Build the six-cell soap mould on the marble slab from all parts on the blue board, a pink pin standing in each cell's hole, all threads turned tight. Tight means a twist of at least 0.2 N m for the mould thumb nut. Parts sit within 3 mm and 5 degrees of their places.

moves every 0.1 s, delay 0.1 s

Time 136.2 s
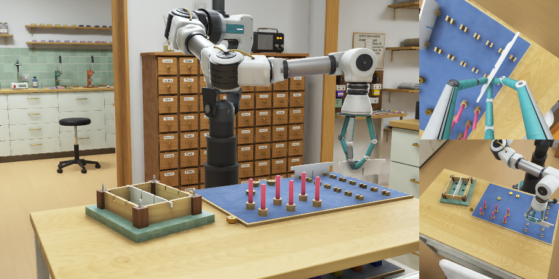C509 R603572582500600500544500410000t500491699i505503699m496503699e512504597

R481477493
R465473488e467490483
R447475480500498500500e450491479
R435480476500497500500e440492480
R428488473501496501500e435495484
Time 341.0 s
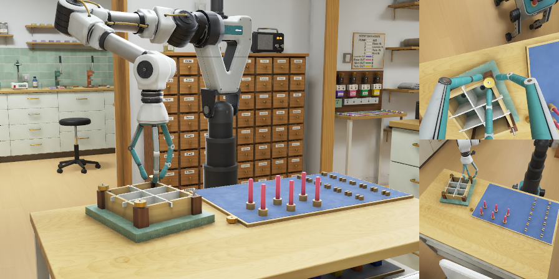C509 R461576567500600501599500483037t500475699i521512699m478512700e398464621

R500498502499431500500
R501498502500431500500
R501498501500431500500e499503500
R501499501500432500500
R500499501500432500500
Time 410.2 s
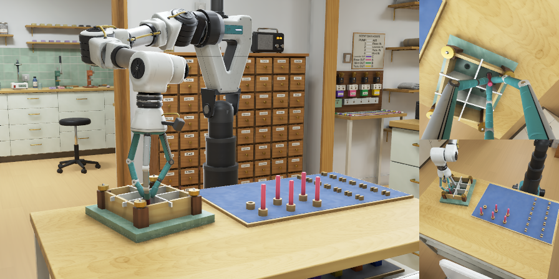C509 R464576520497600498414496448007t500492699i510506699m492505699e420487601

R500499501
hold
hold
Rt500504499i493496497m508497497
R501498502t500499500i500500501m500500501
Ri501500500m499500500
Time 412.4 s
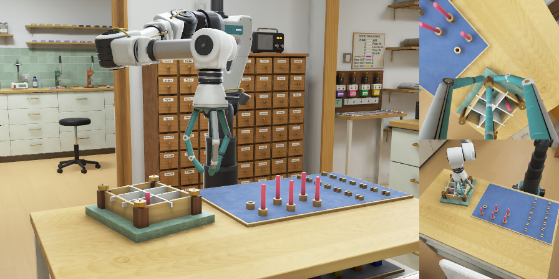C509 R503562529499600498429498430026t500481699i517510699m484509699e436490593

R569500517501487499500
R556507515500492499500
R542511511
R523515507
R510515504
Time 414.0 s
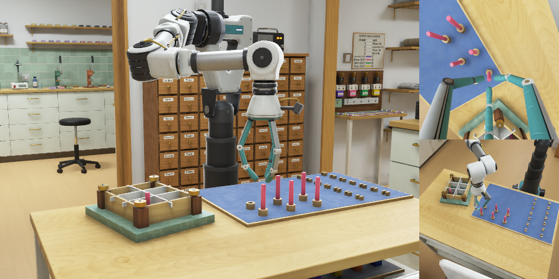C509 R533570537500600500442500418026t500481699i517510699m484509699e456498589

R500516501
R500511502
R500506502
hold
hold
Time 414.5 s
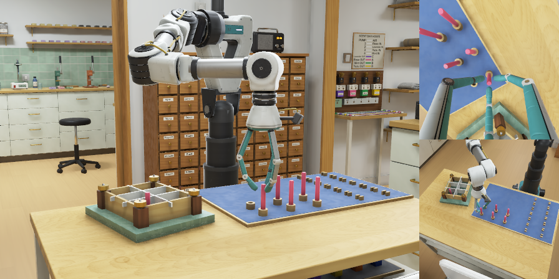C509 R533576537500600500442500418026t500481699i517510699m484509699e457500589

hold
Rt500501500i498499500m502499500
Rt500504500i497498500m504498500
Ri497498500
Rt500504500i497498500m504497500
Rt500504500i497498500m504497500
Ri497498500m504497500
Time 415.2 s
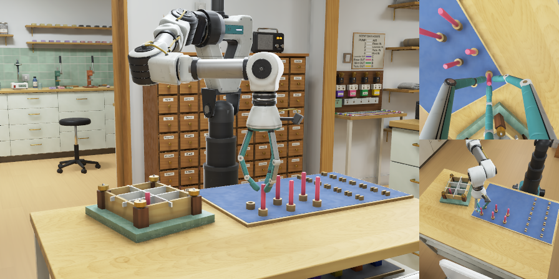C509 R533576537500600500442500418016t500486699i513507699m488507699e457500589

Rt500504500i497498500m504498500
Rt500504500i497498500m504498500
Rt500499500i500501500m501500500
Rt500503499i494497498m506497498
Rt500507497i489494496m511494495
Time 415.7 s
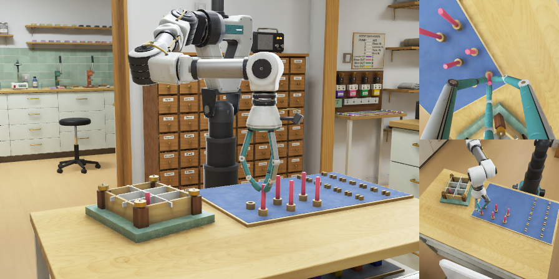C509 R533576537500600500442500418010t500488699i511506700m492505700e457500589

Rt500510496i486492494m514492493
R500498502
R500495502m512493495e500495498
R500490502
R500483501
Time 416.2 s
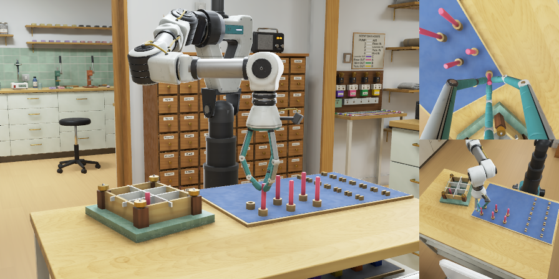C509 R533575537500600500442500418007t500490698i510506699m493503699e457500589

R500477501
R500470501
R500468502
R500472502
R500480502
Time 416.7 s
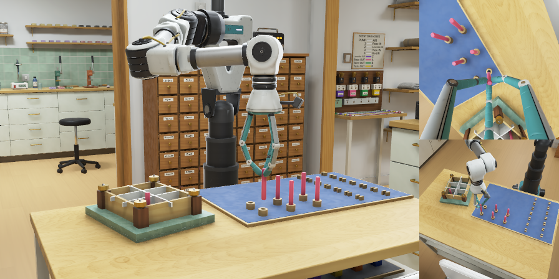C509 R533565537500600500442500418007t500490698i510506699m493504699e456496588

R500488501
hold
R501496501
hold
hold
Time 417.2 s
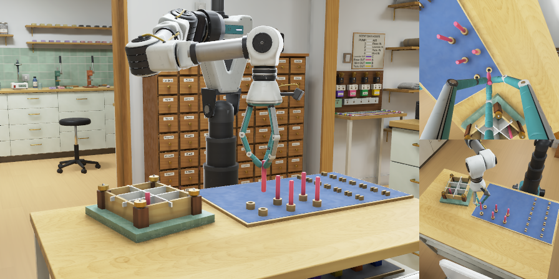C509 R533561537500600500442500418007t500490698i510506699m493504699e456494588

hold
R496494501
R489489501
R473485500
R456483500500501500500
R439484498500509500500m512495495
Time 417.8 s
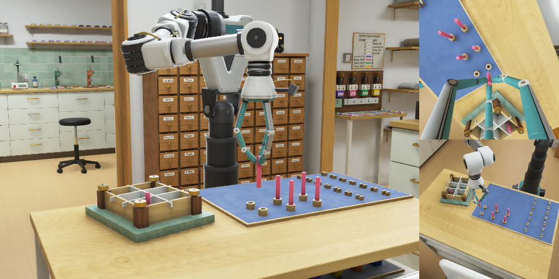C509 R528557536500600500442500418007t500490698i510506699m493504699e453493588

R429485497499516500500
R424488497499520500500e443481520
R423489497499519501500e445478523
R422491498500518501500
R422493497500518501500
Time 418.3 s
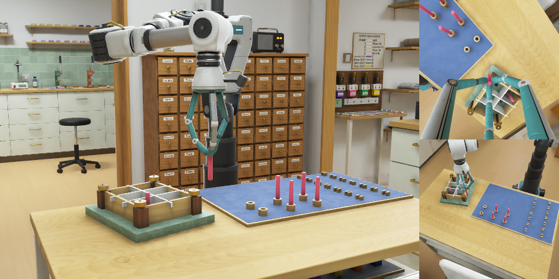C509 R496552534500600498425499434007t500490698i510506699m493504699e429486595

R423498497499520501500
R424505497499521501500
R429518498499516501500
R437529498
R456538499
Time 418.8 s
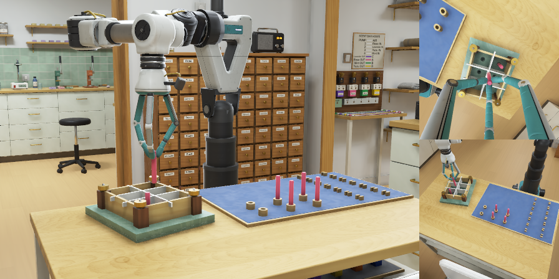C509 R463555532498600498410498457007t500490698i510506699m493504699e410476608

R475539499
R491533501
R498524501
R500513502
R501506502
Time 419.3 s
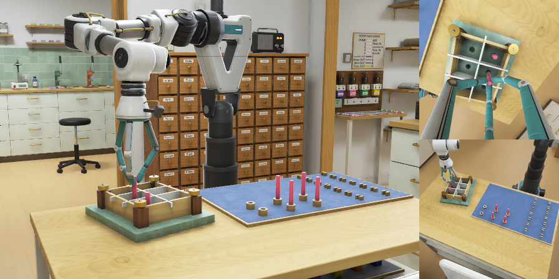C509 R453570532498600498409497458007t500490698i510506699m494504699e407476611

hold
hold
hold
R500501502499500500500
R501504502498501499500
R501506502
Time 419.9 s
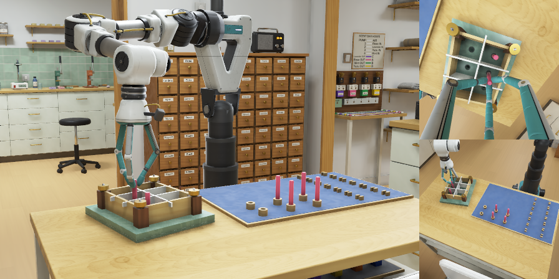C509 R453572532498600497410497458007t500490698i510506699m494504699e407477611

R501507502
R500507501
R500507501
R500504501
R500502502
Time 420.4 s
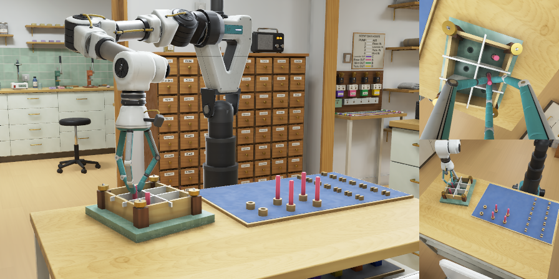C509 R454576532499600496409497458007t500490698i510506699m494504699e407477611

hold
hold
Rt500508498i486492494
hold
hold
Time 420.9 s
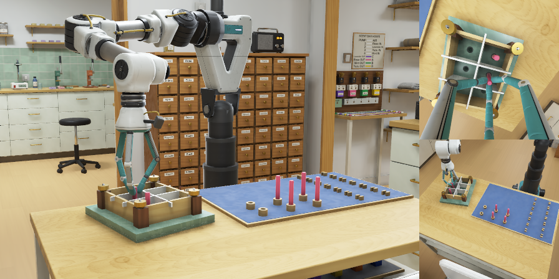C509 R453576532499600496409497458007t500490698i510506699m493504699e407477611

R501498501t500504499i493496498m506497498
R501497501t500500499i500500501m501500500
Rt500499500i501501500m499501500
Rt500498500i501501500m499501500
Rt500498500i501501499m498501500
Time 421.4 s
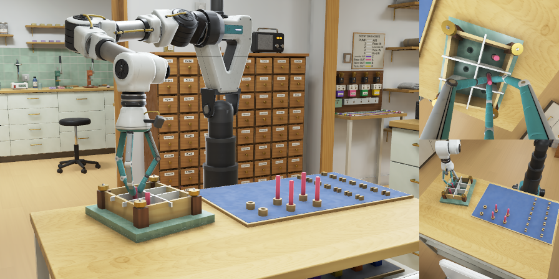C509 R454576532499600496409497458010t500489699i512507700m492505699e407477611

R500497502t500497500i502501500m498501500
R500492502t500495500i504502500m493504500
R501485502t500495501m493504500
R504477503
R510473504i501501500
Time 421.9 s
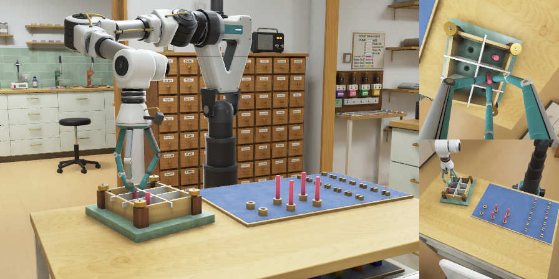C509 R454573532499600496409497458023t500482699i516509699m485509699e407477611

R525475508t500499500
R542480513500498501500t500499500m499500500
R558485518501489501500
R567488521501479500500e522515482
R570491522501474500500e525517481
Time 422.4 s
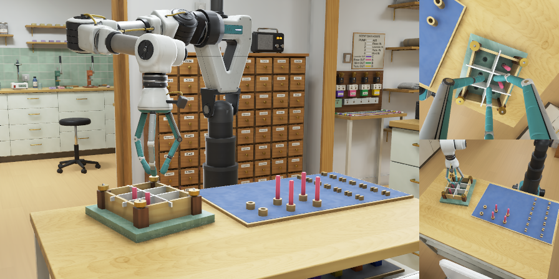C509 R469564536499600496412497452025t500481699i516510699m483510699e409478609

R571493523501474500500e529517479
R572494523501477500500
R573495523502480500500
R573495523502481499500
R572495523501480500500
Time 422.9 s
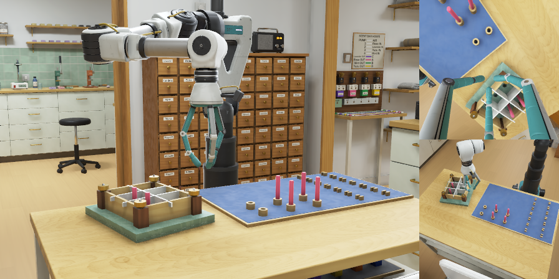C509 R501562546500600498435498424025t500481699i516510699m483510699e422486600

R572496523501476500500
R572497523501473500500
R570500522501476500500e553513484
R566502521501483500500e552511487
R554507518500491500500
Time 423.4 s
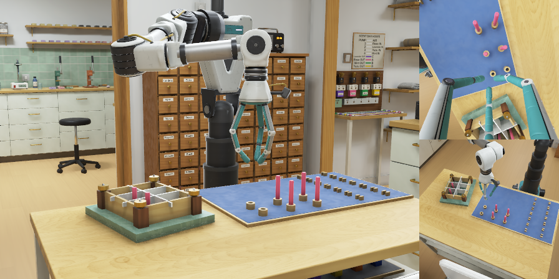C509 R532562555500600500465500406025t500481699i516510699m483510699e445494591

R539512514
R522516508
R509516504
R502511502
R499505501
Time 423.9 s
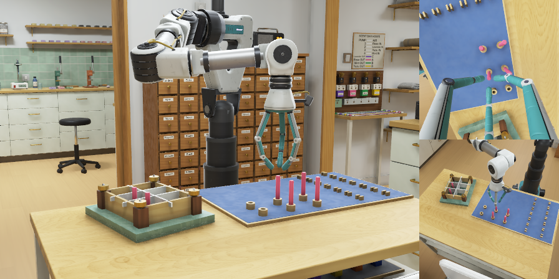C509 R546568560500600500470500404025t500481699i516510699m483510699e458499589

hold
R500499501
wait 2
R500502501
R500505501
R500511501
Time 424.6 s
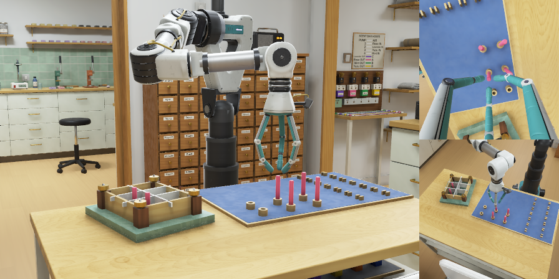C509 R545569559500600500470500405025t500481699i516510699m483510699e458499589

R500515502
R500515502
R500512502
R500506501
R500503501
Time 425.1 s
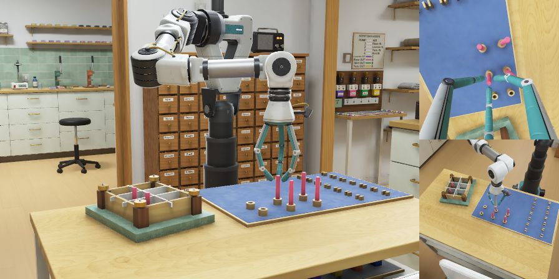C509 R545575559500600500470500404025t500481699i516510699m483510699e458502590

hold
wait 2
Rt500503500i498498500m502499500
Rt500505500i496497500m504498500
Rt500505500m504498500
Rt500505500i496498500m504498500
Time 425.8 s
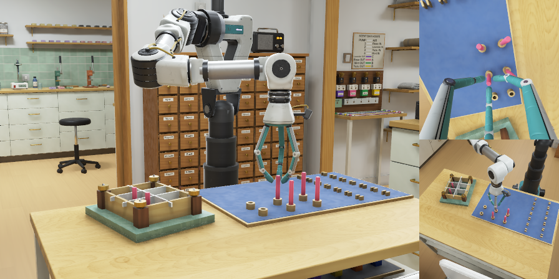C509 R545576559500600500470500404021t500484699i514508699m485509699e458502590

Rt500505500i496498500m504498500
Rt500505500i496498500m504498500
Rt500505500i496498500m504498500
Rt500501499i498499499m502499499
Rt500505498i493496497m507496497
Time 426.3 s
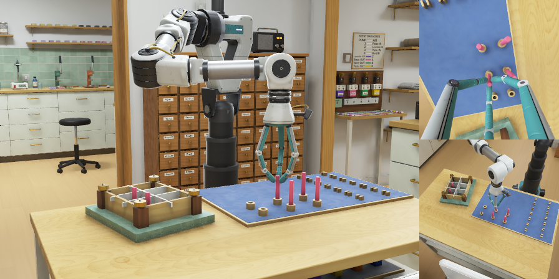C509 R545576559500600500470500404009t500490700i510506700m490506700e458502590

Rt500509496i488493494m512492494
Rt500511496i486492494m514492494
R500495502
R500490502
R501483501
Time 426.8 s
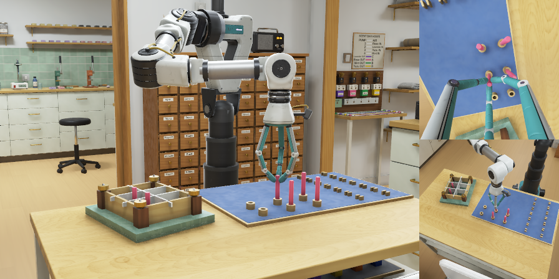C509 R545576559500600500470500404007t500492699i509505699m491506699e458502590

R501477501
R501471501
R500468502e499486495
R500472502
R500479501
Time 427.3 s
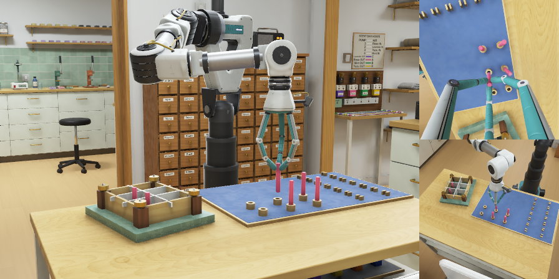C509 R545566559500600500470500405007t500492699i509505699m491506699e458499589

R500488502
hold
R500497502
hold
hold
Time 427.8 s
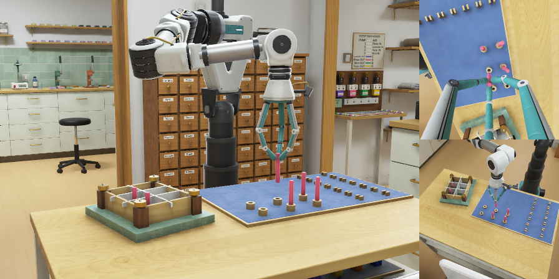C509 R545561559500600500470500404007t500492699i509505699m491506699e458496588

R495498500500501500500
R487498499500503500500
R472497497500506500500
R457497495500509500500
R443496492500512500500
R433496491500515501500
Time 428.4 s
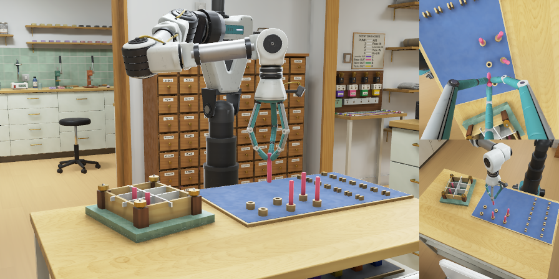C509 R537560558500600500465500406007t500492699i509505699m491506699e451495589

R429495490499516501500
R427495490500517501500
R427494489500517501500
R427494489500517501500
R427494490500516501500
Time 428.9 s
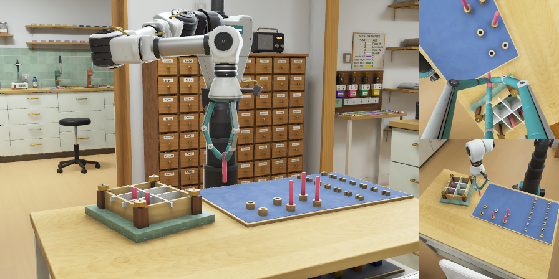C509 R506559553499600499443499418007t500492699i509505699m491506699e426488598

R427494490499516501500
R427495490499516501500
R427495490499517501500
R427495489500517501500
R428497490500517501500
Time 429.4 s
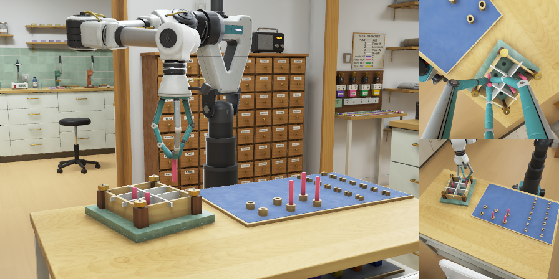C509 R474557548498600499425498434007t500492699i509505699m491506699e407475610

R434505490500515501500
R444517493500513501500
R463527495499509500500
R479532498
R492529500
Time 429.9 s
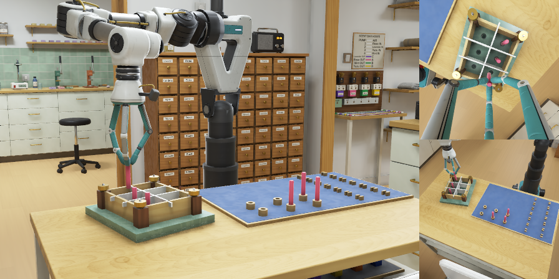C509 R447562543498600500412498452007t500492699i509505699m491506699e399466619

R498522502
R501512502
R501505501
hold
hold
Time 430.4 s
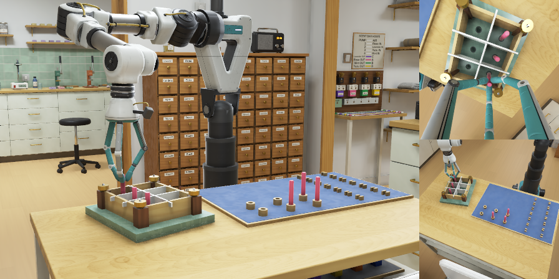C509 R445571543498600499412497453007t500492699i509505699m491506699e400468618

hold
R500501502
R500504503
R500507503
R501508502
R501508501
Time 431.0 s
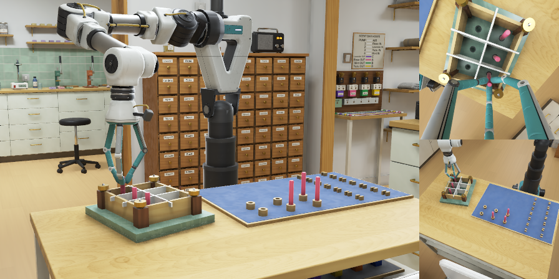C509 R445573543498600499412497453007t500492699i509505699m491506699e400468618

R501507501
R500505502
R500502502
Rt500509497m513491495
hold
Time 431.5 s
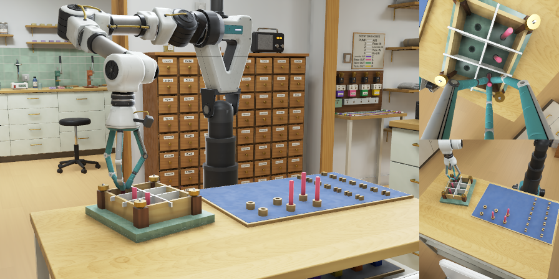C509 R445577543498600499412497453007t500492699i509505699m491506699e400469617

hold
Rt500505498i493496497m506496497
R501498501t500501500i500500501m500501500
Rt500499500i501501500m499501500
Rt500498500i501501500m499501500
R500498501t500498500i502501499m498501500
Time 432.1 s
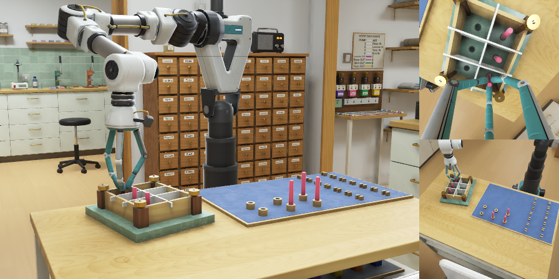C509 R445576543498600499412497453010t500491699i510506700m490507699e400469617

R500496501t500497500i502501500m498501500
R500491501t500493500i506503500m495503500
R501485502t500493500m496502500
R504478502
R510474503
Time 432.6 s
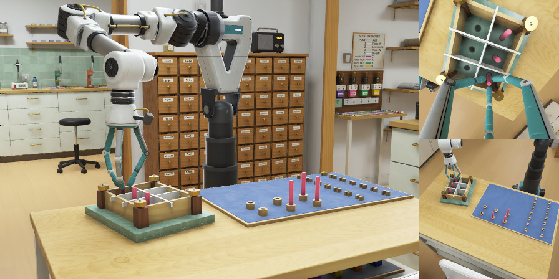C509 R445574543498600499412497453022t500483699i515509699m485509699e400469618

R525475502t500499500m499500500
R542480502500498501500
R559486503500493500500
R569489503500487500500e525526474
R573491504501483499500
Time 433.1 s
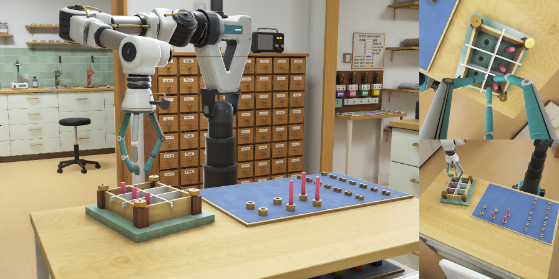C509 R457565544497600499413497451026t500481699i516509699m483510699e403471615

R574492503500483499500
R574494503501484499500
R574495504500486500500
R575495503500487500500
R575496504500488500500
